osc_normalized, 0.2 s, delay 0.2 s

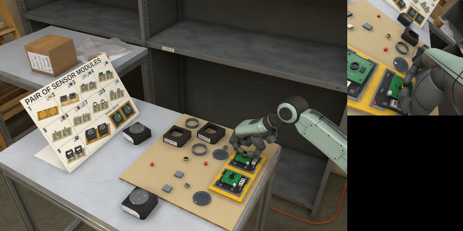R 500 -188 45, 0 0 -100, 94 -35 0, 2, tips 22 40 128, 25 69 131, 8 53 77, -13 50 68. Base. Camera 416 696 829, 30 -76 -58, -94 -34 -3

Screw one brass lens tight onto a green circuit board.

[-0.007, 0.005, 0.000, -0.001, -0.004, -0.361, 0.99, 0.000, 0.000, 0.000, 0.000, 0.000, 0.000, 0.000, 0.000, 0.000, 0.000, 0.000, 0.000, 0.000, 0.000, 0.000]
